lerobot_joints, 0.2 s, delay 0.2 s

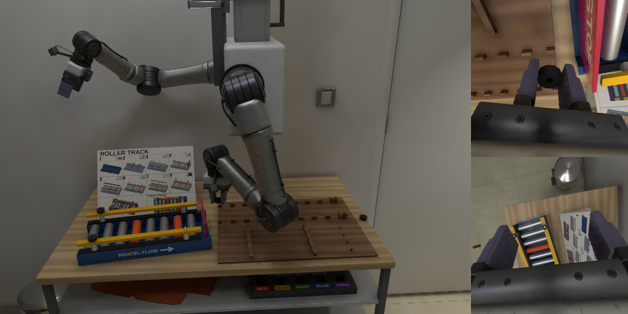R joints 77 18 -52 90 48 -107 52, 635 -90 540, 50 0 -87, 0 -100 0, 94. L joints -17 8 -57 127 -11 -111 126, 128 3 131, -1 0 -100, 96 -29 -1, 28. Torso joints 521. Base. Camera 95 1270 810, -2 -93 -37, -100 4 -3
{"right_j1.pos": 77.3, "right_j2.pos": 17.7, "right_j3.pos": -51.8, "right_j4.pos": 90.0, "right_j5.pos": 47.6, "right_j6.pos": -107.0, "right_j7.pos": 51.8, "right_grip.pos": 100, "left_j1.pos": -17.2, "left_j2.pos": 7.8, "left_j3.pos": -57.4, "left_j4.pos": 127.3, "left_j5.pos": -10.6, "left_j6.pos": -111.1, "left_j7.pos": 126.2, "left_grip.pos": 30, "t1.pos": 520.8, "forward.pos": 0.0, "left.pos": 0.0, "turn_left.pos": 0.0}

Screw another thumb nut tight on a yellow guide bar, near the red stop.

{"right_j1.pos": 77.3, "right_j2.pos": 17.6, "right_j3.pos": -51.8, "right_j4.pos": 90.0, "right_j5.pos": 47.6, "right_j6.pos": -107.1, "right_j7.pos": 51.8, "right_grip.pos": 100, "left_j1.pos": -9.8, "left_j2.pos": -4.7, "left_j3.pos": -47.7, "left_j4.pos": 116.7, "left_j5.pos": -11.3, "left_j6.pos": -113.1, "left_j7.pos": 133.2, "left_grip.pos": 26, "t1.pos": 520.3, "forward.pos": -0.1, "left.pos": 0.0, "turn_left.pos": 0.0}
